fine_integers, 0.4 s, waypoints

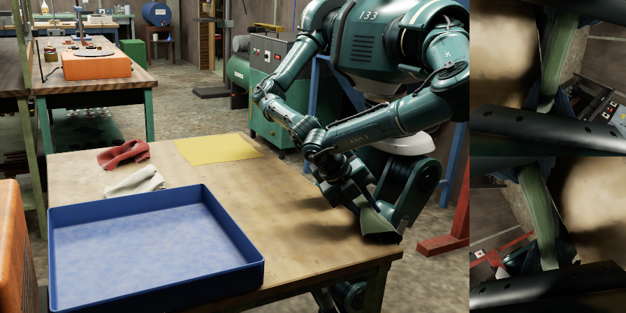R 202 184 42, -61 21 -77, 73 -25 -64, 28. L 243 291 43, -60 22 -77, -72 27 64, 27. Base. Camera 873 958 518, -37 -85 -37, -92 40 2
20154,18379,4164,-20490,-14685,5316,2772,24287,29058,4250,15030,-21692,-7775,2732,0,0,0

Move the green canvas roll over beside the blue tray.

21147,18436,4368,-20346,-14767,5321,2245,25491,29021,4301,15144,-21711,-7773,2263,19,0,0
